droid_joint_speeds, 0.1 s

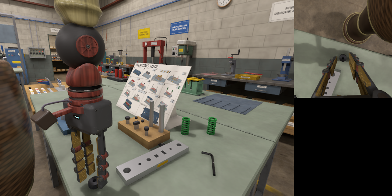R joints 53 15 56 109 -32 0 -23, 230 -263 916, 0 0 -100, -5 100 0, 42. Torso joints 427. Base. Camera 57 -518 1178, 81 53 -26, 55 -83 2

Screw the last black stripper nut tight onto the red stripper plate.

[-0.02, -0.04, 0.26, -0.22, 0.02, 0.00, 0.00, 0.68, 0.000, 0.000, 0.000, 0.00]
